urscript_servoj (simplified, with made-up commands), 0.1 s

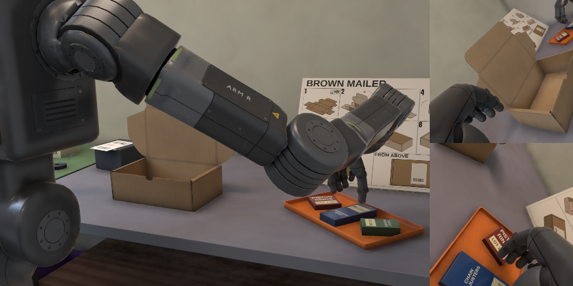R joints 36 45 -17 67 78 -79 -67, 517 -396 65, 5 -3 -100, 51 86 0, 66, tips 15 6 125, 21 88 126, 4 87 125, -13 88 122, -27 86 110. L joints -33 64 25 133 81 -38 -17, 348 272 177, 29 -24 -93, -71 59 -38, 80, tips 14 1 124, 21 -94 125, 4 -94 125, -13 -94 122, -28 -96 107. Torso joints 335. Base. Camera -514 -748 427, 81 54 -22, 55 -84 -4
right: servoj([0.6362, 0.7775, -0.2968, 1.1694, 1.3698, -1.3772, -1.1610])
right: rq_move(79)
right: set_thumb([0.015, 0.006, 0.125])
right: set_index([0.021, 0.088, 0.126])
right: set_middle([0.004, 0.087, 0.125])
right: set_ring([-0.013, 0.088, 0.122])
right: set_little([-0.027, 0.086, 0.110])
left: servoj([-0.5799, 1.1231, 0.4372, 2.3248, 1.4200, -0.6698, -0.2969])
left: rq_move(43)
left: set_thumb([0.014, 0.001, 0.124])
left: set_index([0.021, -0.094, 0.125])
left: set_middle([0.004, -0.094, 0.125])
left: set_ring([-0.013, -0.094, 0.122])
left: set_little([-0.028, -0.096, 0.107])
set_torso([0.335])
set_base([0.000, 0.000, 0.0000])

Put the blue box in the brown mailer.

right: servoj([0.6308, 0.7716, -0.2978, 1.1579, 1.3682, -1.3681, -1.1728])
right: set_little([-0.028, 0.090, 0.109])
left: set_thumb([0.015, 0.001, 0.124])
left: set_ring([-0.013, -0.095, 0.122])
left: set_little([-0.027, -0.096, 0.106])
